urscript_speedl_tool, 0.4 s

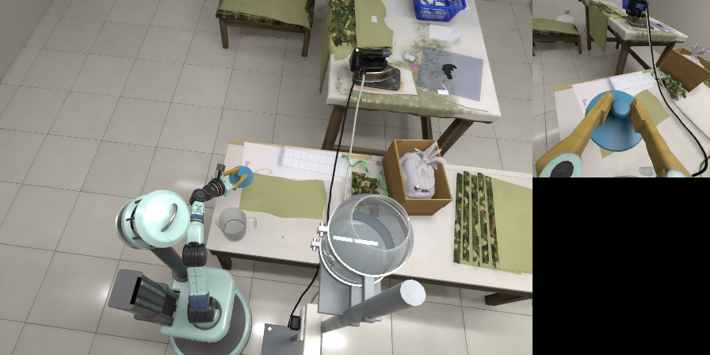R -92 1194 625, 61 44 66, 73 1 -68, 26. Camera 1486, 1 89 46, 100 -1 0

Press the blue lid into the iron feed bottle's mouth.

speedl(in_tool([0.078, 0.207, -0.069, -0.38, -0.01, 0.18]), a=5)
rq_move(254)
